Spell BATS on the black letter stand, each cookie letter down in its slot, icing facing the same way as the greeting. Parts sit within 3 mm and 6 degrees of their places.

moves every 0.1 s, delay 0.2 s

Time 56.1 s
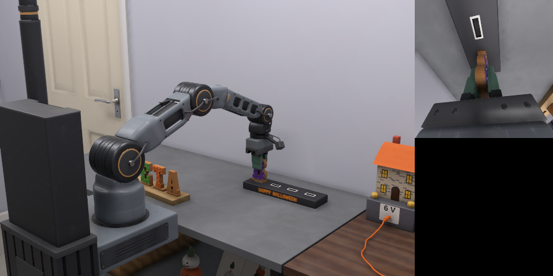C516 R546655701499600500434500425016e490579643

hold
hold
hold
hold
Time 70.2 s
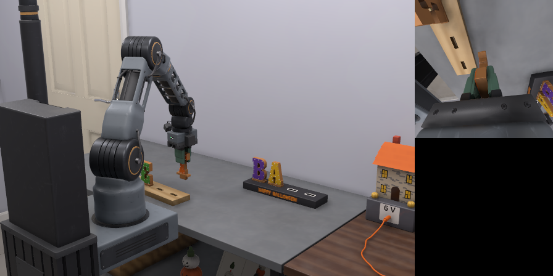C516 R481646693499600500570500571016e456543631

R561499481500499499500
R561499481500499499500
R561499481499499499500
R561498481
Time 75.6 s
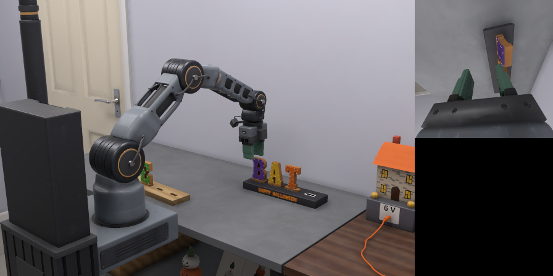C516 R536641691502600498567500574046e481559635

R444500521499501499500
R444500521499500499500
R444500520499500500500
R444499520499501500500
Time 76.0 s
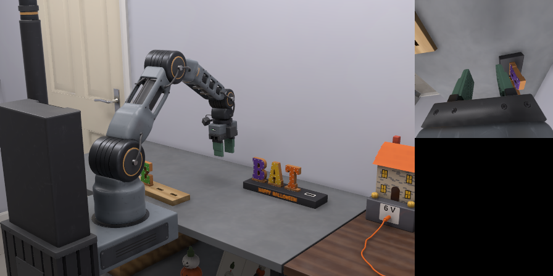C516 R514641700503600497568500573046e469553638

R445500521
R444500521499500499500
R444500520499500499500
R444500520499501500500
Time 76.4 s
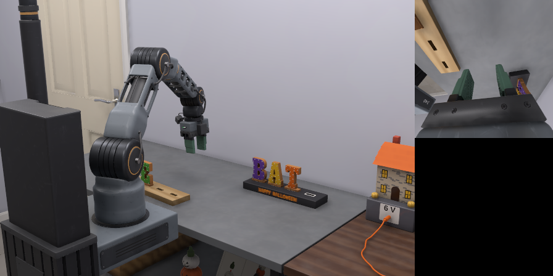C516 R490641709505600495569500572046e458552642

R444500521499501500500
R445500521
R444500520500500499500
R444500520499501499500
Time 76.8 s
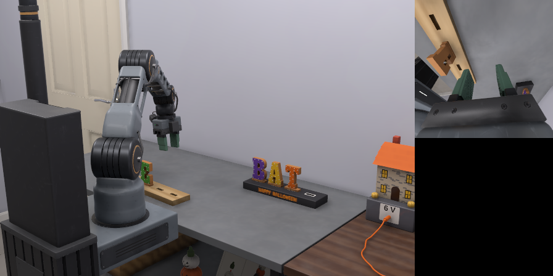C516 R462641720507600493570500572046e448554647

R444500520
R444500520499501500500
R445501520
R446504520499500499500
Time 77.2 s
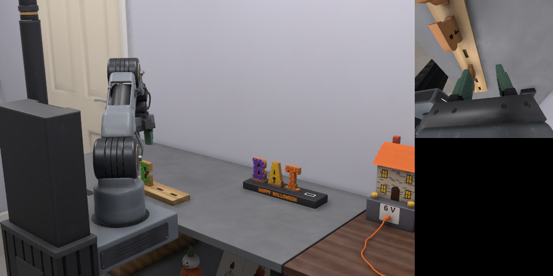C516 R440641728508599492570500571046e437561653

R453508518499500499500
R462510514499501499500
R476508509
R488505505
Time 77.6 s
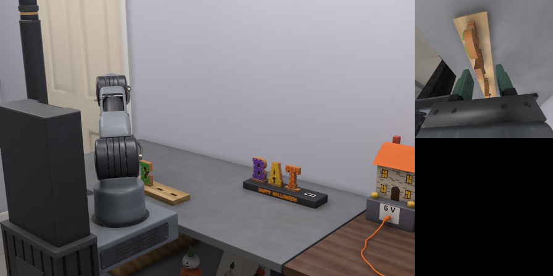C516 R413642738510599490571500571046e425577661

R495502502
hold
hold
hold
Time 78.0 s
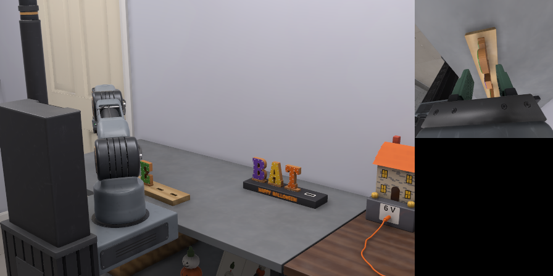C516 R406645741510599489571500570046e421588664

hold
R501508500
R502516500500500500492
R501521500
R500521500500500500484
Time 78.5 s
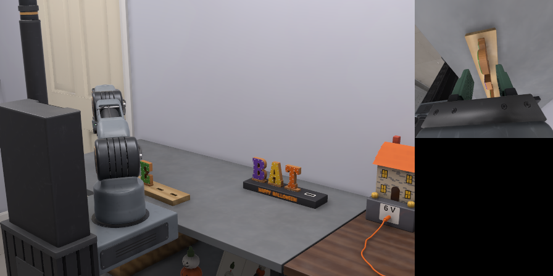C516 R406646741510599489571500570046e421588664

R500518500
R500514500500500500463
R500508500
R500504500
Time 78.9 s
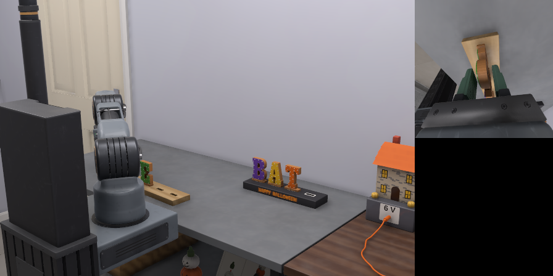C516 R406655741510599489571500570030e421591665

hold
hold
R500494500
R501486500
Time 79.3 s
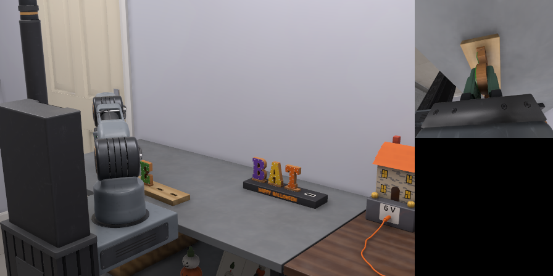C516 R406657741510599489571500570016e421592665

R502477502501500500500
R504475504502500500500
R506482506503500501500
R509490509505499501500
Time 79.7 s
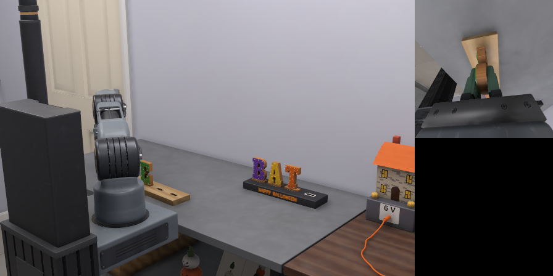C516 R407651741510599490571500570016e422589665

R513495512505499501500
R517497513504500501500
R524498507501500500500
R528498500497500499500
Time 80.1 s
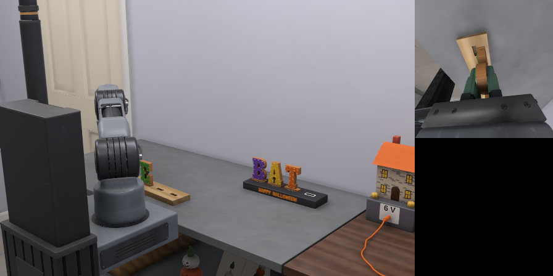C516 R411646745509600496571496571016e424587664

R524498495496500499500
R518500493495500499500
R522499487496500499500
R532500481498500499500
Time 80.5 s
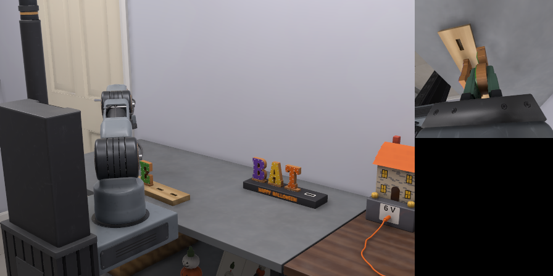C516 R421645746509599494571498571016e429587665

R544498475499499500500
R550499471
R553499469
R554499468500500499500
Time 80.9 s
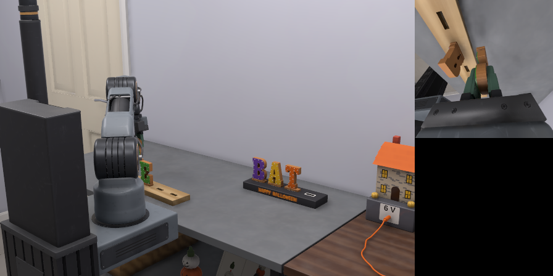C516 R435645738510599490570500571016e435574661

R555499468500499499500
R555499468
R555499468
R555499469
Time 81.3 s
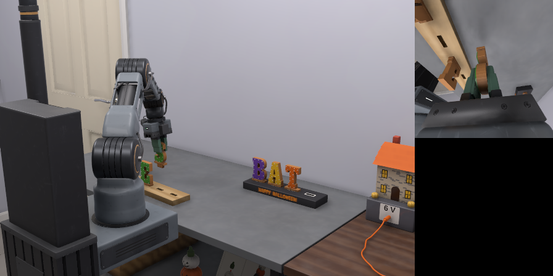C516 R459645723510599491570499572016e446559652

R555499469
R555499468499499499500
R554499468
R554499469
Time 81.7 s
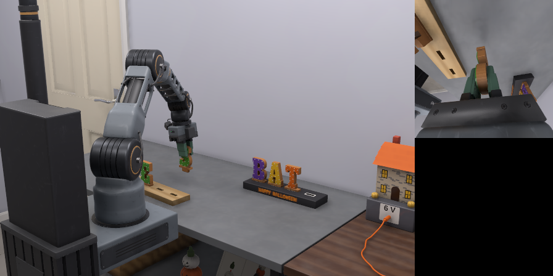C516 R483645709510599491569500572016e456553643

R555499469
R555498469500499499500
R555499469
R555499469
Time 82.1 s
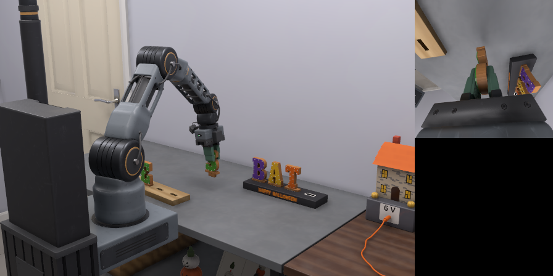C516 R507645695511599490569500573016e466551637

R555499469
R554499468500499500500
R554499469
R555499469
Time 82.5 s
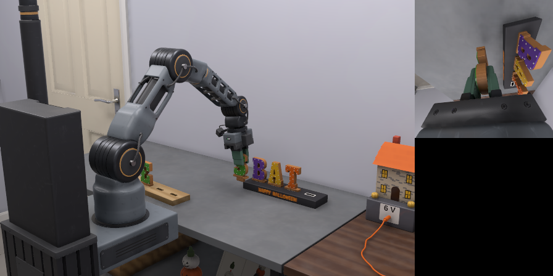C516 R529644682511599491568499573016e477552631

R555499469
R554499470500499499500
R551500474
R546501481
